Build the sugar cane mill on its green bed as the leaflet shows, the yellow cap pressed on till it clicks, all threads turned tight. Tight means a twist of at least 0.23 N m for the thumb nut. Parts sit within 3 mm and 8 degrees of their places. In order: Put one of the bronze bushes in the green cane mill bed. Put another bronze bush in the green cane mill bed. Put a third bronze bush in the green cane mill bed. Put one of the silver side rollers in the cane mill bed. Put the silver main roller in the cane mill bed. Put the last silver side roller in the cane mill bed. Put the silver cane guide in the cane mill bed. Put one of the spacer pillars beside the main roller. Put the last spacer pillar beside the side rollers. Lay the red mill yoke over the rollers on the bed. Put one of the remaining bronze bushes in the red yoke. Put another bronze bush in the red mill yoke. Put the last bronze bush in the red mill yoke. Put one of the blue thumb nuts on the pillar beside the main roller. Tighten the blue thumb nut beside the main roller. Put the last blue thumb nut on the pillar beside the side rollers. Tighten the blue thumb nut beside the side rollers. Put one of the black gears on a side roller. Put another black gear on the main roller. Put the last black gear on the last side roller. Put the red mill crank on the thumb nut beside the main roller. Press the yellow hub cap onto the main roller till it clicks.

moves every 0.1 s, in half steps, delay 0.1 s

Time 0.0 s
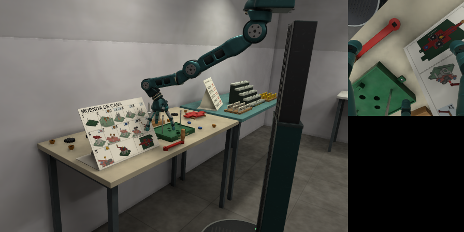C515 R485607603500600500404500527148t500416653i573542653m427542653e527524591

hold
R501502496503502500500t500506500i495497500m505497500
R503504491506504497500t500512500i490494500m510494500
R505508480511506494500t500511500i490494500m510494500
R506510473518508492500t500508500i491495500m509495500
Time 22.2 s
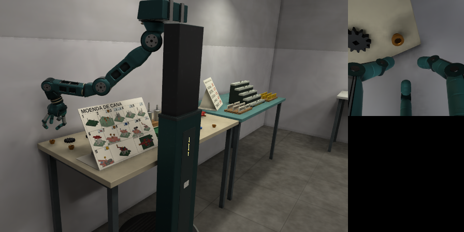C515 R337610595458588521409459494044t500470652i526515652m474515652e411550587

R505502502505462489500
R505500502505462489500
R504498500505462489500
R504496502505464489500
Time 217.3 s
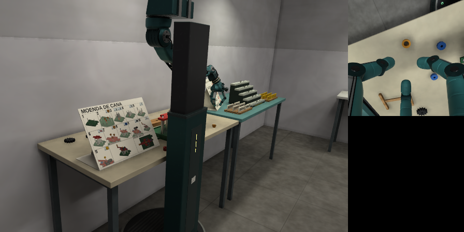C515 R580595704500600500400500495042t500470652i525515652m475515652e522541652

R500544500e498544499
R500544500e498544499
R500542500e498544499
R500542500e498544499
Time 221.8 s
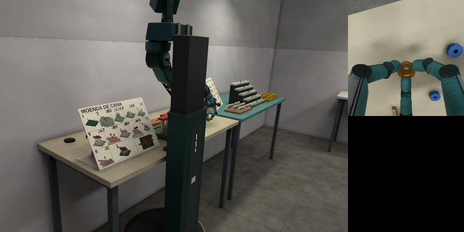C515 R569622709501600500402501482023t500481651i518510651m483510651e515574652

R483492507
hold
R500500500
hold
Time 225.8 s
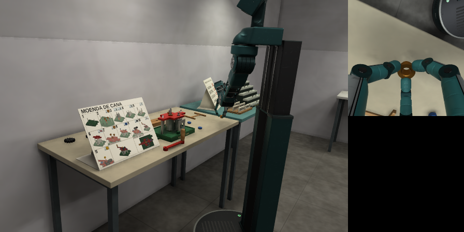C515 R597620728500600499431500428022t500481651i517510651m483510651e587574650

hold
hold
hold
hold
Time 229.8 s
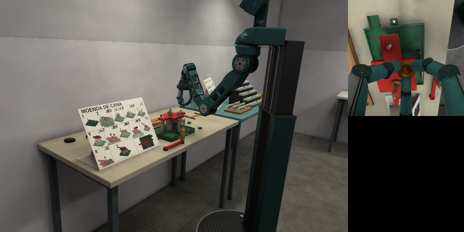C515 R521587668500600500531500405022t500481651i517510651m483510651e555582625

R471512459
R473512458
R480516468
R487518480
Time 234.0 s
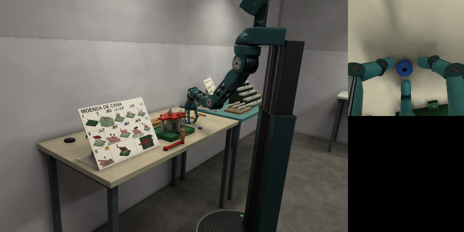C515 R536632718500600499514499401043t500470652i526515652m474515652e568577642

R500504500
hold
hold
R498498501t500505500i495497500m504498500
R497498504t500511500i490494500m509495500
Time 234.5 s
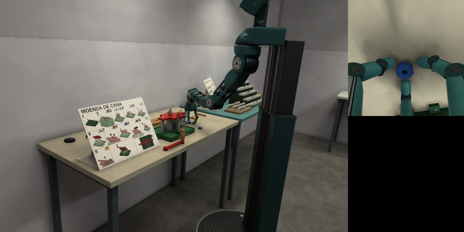C515 R536634718500600500514500401043t500470652i526515652m474515652e568577641

Rt500511500m510494500
Rt500504499i494497498m505497499
Rt500513494i483490490m517490491
Rt500523487i471483479m529483480
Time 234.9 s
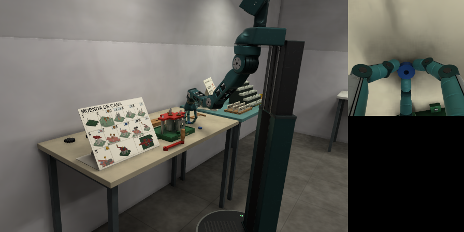C515 R536633718500600500514500401026t500479652i518510652m481511652e567577642

Rt500527484i467481475m533481475
R500498500t500525485i470483478m531482477
R499492498t500520490i477487486m525485484
R495484496
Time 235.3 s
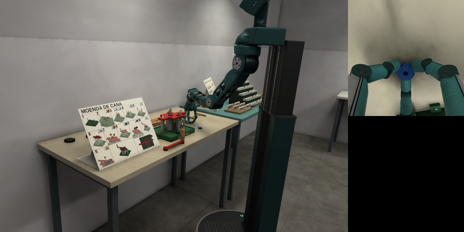C515 R536633718500600500514500401022t500481651i516509651m482510651e567577642

R486472487498498501500
R478464480498494501500
R471462475500492500500
R467466472500492500500
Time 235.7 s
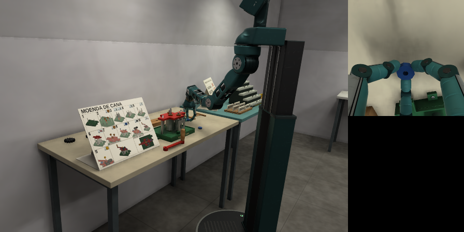C515 R532627716500600500517500401022t500480651i516509651m482510651e566577641

R471474475500492500500
R478482480500494500500
R488490491
R496496497
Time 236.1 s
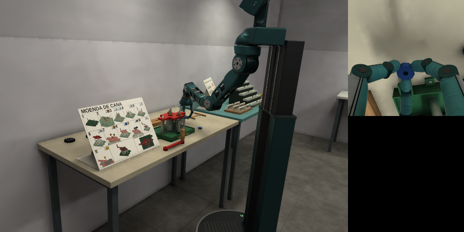C515 R527622711500600500521500402022t500480651i516509651m482510651e564578638

hold
Rt500520489m525484483
R500498500
R500492500e499492503
R500482500m525484483e500482500
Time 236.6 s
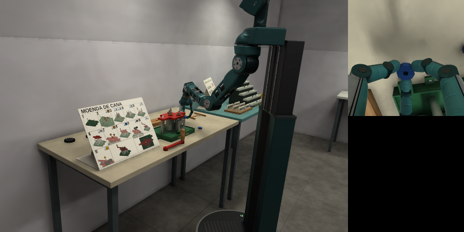C515 R527622711500600500521500402022t500480651i516509651m482510651e564578638

R500472500m525484483e500470500
R500462500m525484483e500460500
R500452500m525484483e499454503
R500444500m525484483e499454503
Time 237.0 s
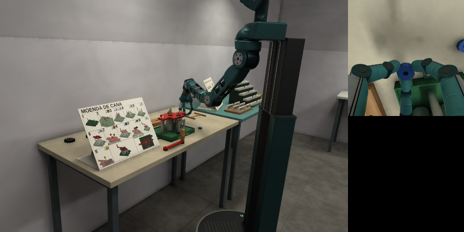C515 R527614711500600500521500402022t500480651i516509651m482510651e564572638

R499446498m525484483e499456503
R499454498m525484483e498456501
R502458499m525483483e500456500
R502458499i478486486m525483483e501456502
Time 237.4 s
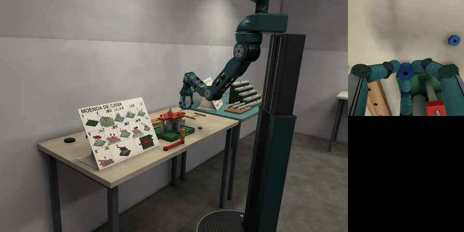C515 R526603711500600500521500402022t500480651i516509651m482510651e564563639

R500458500m525483483e501456502
R500456500m525483482e498456501
R500456500m525483482e500456500
R500458500m525483482e500456500
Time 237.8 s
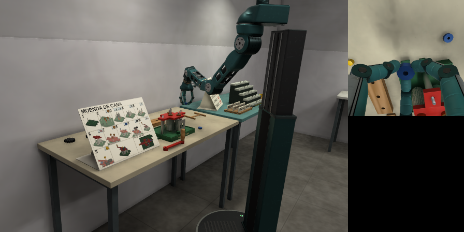C515 R527594711500600500521500402022t500480651i516509651m482510651e564553639

R500458500m524483483e500456500
R500456500m524483483e500456500
R500456500m524483483e500456500
R499456498m524483483e500456500
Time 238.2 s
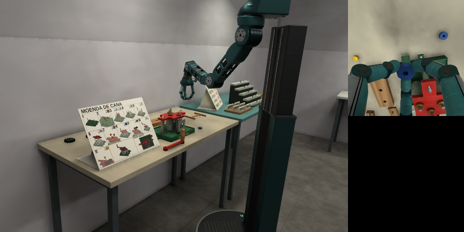C515 R527586711500600500521500402022t500480651i516509651m482510651e564544639

R499460498m524483483e500456500
R502468499m524483483e502458499
R502480499i478486487m524483483e502472499
R500492500i478486487m524483483
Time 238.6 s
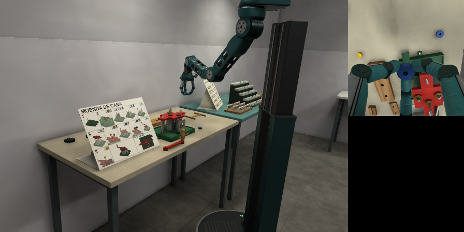C515 R527577711500600500521500402022t500480651i516509651m482510651e564535638

Ri478486486m524483482
Ri478486486m524483483
Ri478486486m524483483
Ri478486486m524483483
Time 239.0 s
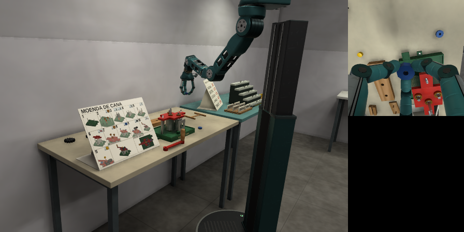C515 R526577711500600500521500402022t500480651i516509651m482510651e564533638

R499498498500498500500i478486486m524482483
R496498493i478486486m524482483
R491500484500496500500i478486486m524482483
R483504468500492500500i477486486m524482483
R474506452500488500500t500521489i477485485m525482482
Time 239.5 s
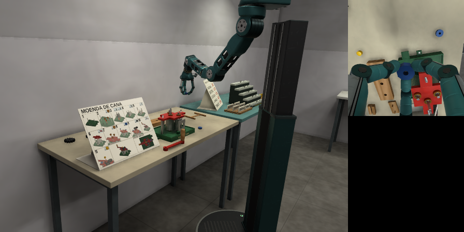C515 R526577709500600500523500403022t500480651i516509651m482510651e564534637

R466506432499484498500t500522488i476485484m525481481
R457506421500480500500i476485484m525481481
R453508414500478500500i476485484m525481481
R453510414498478501500t500523487i475484483m527480480
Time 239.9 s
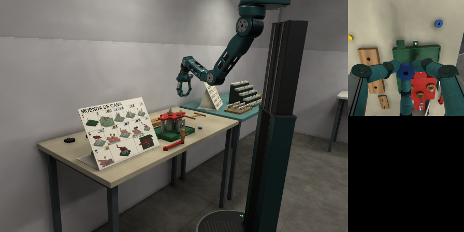C515 R519578696500600500534500406022t500480651i516509651m482510651e563539629

R453510414497478499500i475484483m527480480
R453510412497478499500t500524486i473483481m528479478
R453510412500478500500i473483481m528479478
R453510414500478500500i473483481m528479478
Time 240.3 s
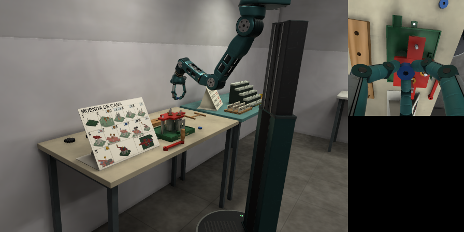C515 R509580677501600500549499413022t500481651i516509651m482510651e562544619

R453512414498478501500i473483481m528479478
R453512414498478501500i473483482m528479478
R453514414498478501500i473483482m528479478
R454518416500478500500i473483482m528479478
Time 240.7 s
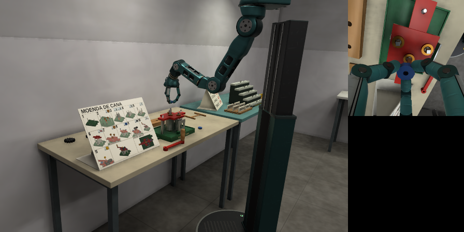C515 R499583659500600500562500422022t500481651i516509651m482510651e562546611

R458526423500480500500i473483482m528479478
R466530437498484501500i473483481m528479478
R479530461498490501500i473483481m528479478
R491526484t499526485i472482480m530478476
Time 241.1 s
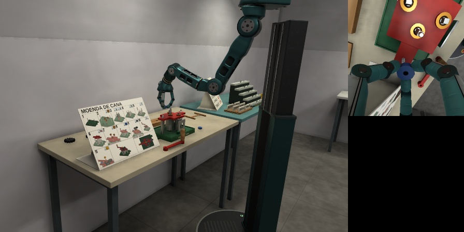C515 R491587644501600500572500431022t500481651i516509651m482510651e561547604

R499516498i472482480m530478476
Ri472482480m530478476
Ri472482480m530478476
Ri472482480m530478476
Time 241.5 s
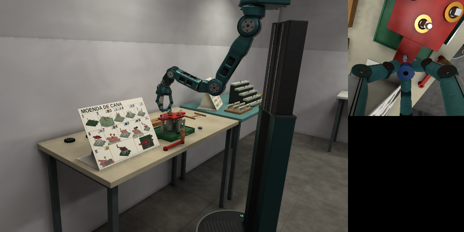C515 R489592641501600500574499433022t500481651i516509651m482510651e561548603

R500502500i472482480m530478476
R499512503i472482480m530478476
R498524505i472482480m530478476
R499532503i472482480m530478476
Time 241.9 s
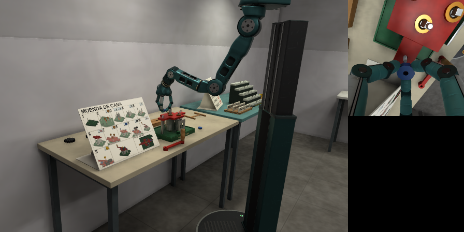C515 R489593641500600500574500433022t500481651i516509651m482510651e561548603

R501532502501500502500i472482480m530478476
R500520500i472482480m530478476
Ri472482480m530478476
Ri472482480m530478475
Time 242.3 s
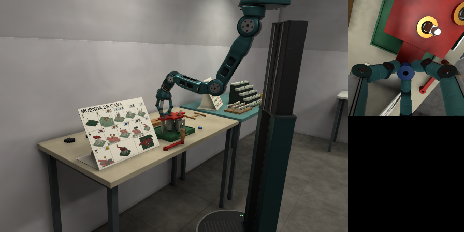C515 R489599641500600500574500433022t500481651i516509651m482510651e562548603

Ri472482480m530478475
Ri472482480m530478475
Ri472482480m530478475
R500504500i472482480m530478475
R500512500i472482480m530478475
R500512500t499526484i473482480m530478475
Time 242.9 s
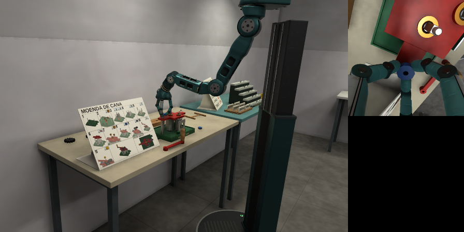C515 R489599641500600500574500433022t500481651i516509651m483510651e562548603

R500506500i473482480m530478475
Ri473482480m530478475
Rt499527484i471481479m531477474
Ri471481479m531477474
R500498500500512500500t499525485i472482480m530477475
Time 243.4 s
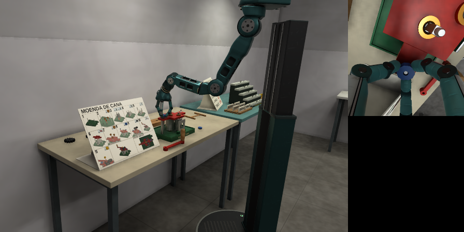C515 R489601641500600500574500433022t500481651i516509651m482510651e562548603

R500496500500532500500t499524486i474483482m529478477
R502496499499562498500t499524486i474483482m528478477
R502496499499592498500t499525486i474483482m529478477
R502496499500610500500t499524486i474483482m528478477
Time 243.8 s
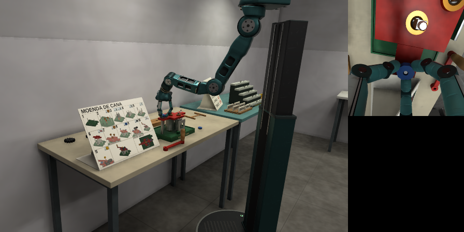C515 R489601641500600499549499413022t500481651i516509651m482510651e560547603

R501496497500616500500i475483482m528478477
R501496497500618500500t499525486i475483483m528478478
R501496497500618500500t499525486i475484483m528478478
R501496497500616500500i475484482m528478477
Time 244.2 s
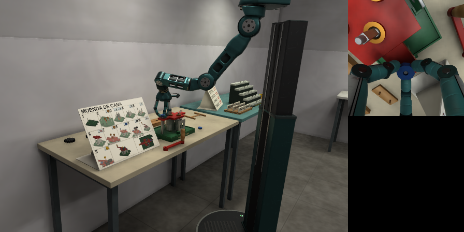C515 R489601641499600499466499406022t500481651i516509651m482510651e548541604

R501496497499616498500t499524486i475484483m528478477
R501496497499616498500t499524486i475484483m528478477
R501496497500616500500i475484483m528478477
R501496497499616503500i475484483m528478477
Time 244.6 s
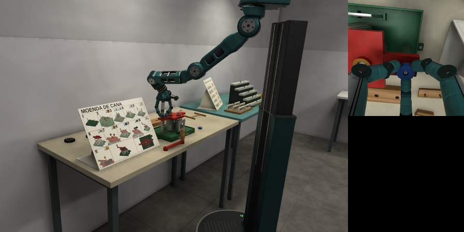C515 R489601641499600500407499463022t500481651i516509651m482510651e534528611

R501496497497618504500t499525485i475484483m528478477
R501496497497618504500i475484483m528478477
R499496498498618501500t499525486i475484483m528478477
R499496498497616499500i475483482m529477476
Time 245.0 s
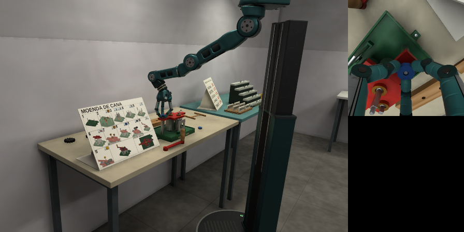C515 R489601641498600501412497547022t500481651i516509651m482510651e529517620

R497496499496616497500t499525485i474483482m529477476
R497496499495618498500t499525485i475483482m529477476
R497496499498618501500t499525485i475483482m529477476
R499496498499616503500t499525485i475483482m529477476
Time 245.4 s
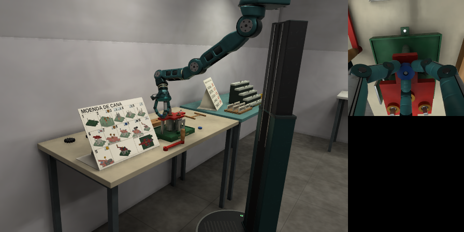C515 R488601641500600500478500598022t500481651i516509651m482510651e536523625

R500496500499616503500t499525485i475483482m529477476
R498496501498616501500t499525485i474483482m529477476
R500496500500618500500t499525485i474483482m529477476
R500496500500618500500t499525485i475483482m529477476
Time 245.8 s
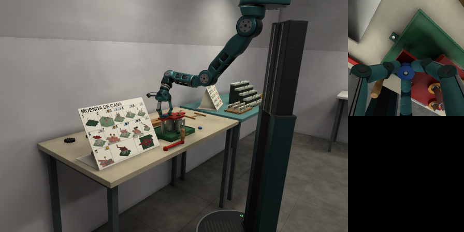C515 R488601641501600500559500581022t500481651i516509651m482510651e551538619

R500496500501616502500t499525485i475483482m529477475
R500496500501614502500t499525485i474483482m529477475
R502496499500614500500t499525485i475483482m529477475
R500496500501588502500t499526485i474483482m529477475
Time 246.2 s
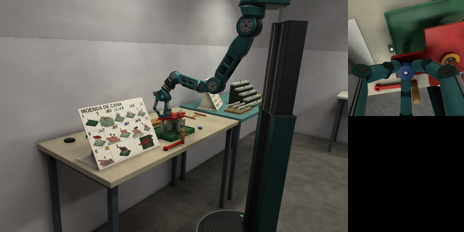C515 R489601641500600499600500509022t500481651i516509651m482510651e562546610

R500496500503544501500t499525485i474483482m529477475
Rt499526485i474483482m529477475
Rt499525485i474483482m529477475
Rt499525485i475483482m529477475
